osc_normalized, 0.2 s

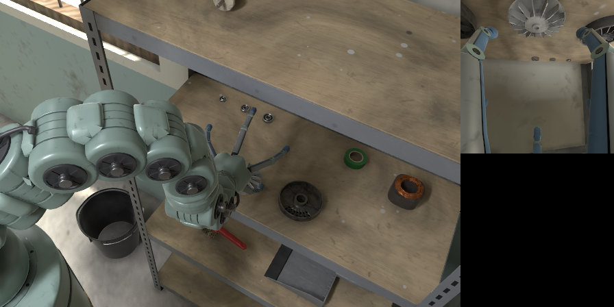R 596 -201 129, 86 18 -47, 26 65 72, 182, tips 0 -106 188, 101 -33 189, 61 85 189, -61 85 189, -100 -32 189. Camera -29 -488 984, 55 29 -79, 50 -86 3

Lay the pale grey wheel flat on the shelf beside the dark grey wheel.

[-0.092, -0.019, 0.049, -0.039, 0.210, -0.009, -0.99, 0.000, -0.016, -0.010, 0.020, -0.003, -0.016, 0.015, 0.012, -0.014, -0.015, 0.012, -0.013, -0.016, -0.005, -0.014]
